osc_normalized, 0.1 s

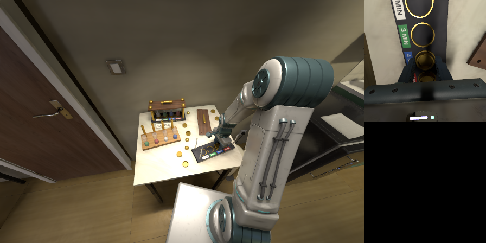R 432 39 38, 0 0 -100, 83 56 -1, 40. Base. Head 13 48. Camera 1 167 693, 65 15 -74, 22 -98 0

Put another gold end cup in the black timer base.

[0.000, 0.000, 0.000, 0.000, 0.000, 0.000, 0.10, 0.000, 0.000, 0.000, 0.000, 0.000]
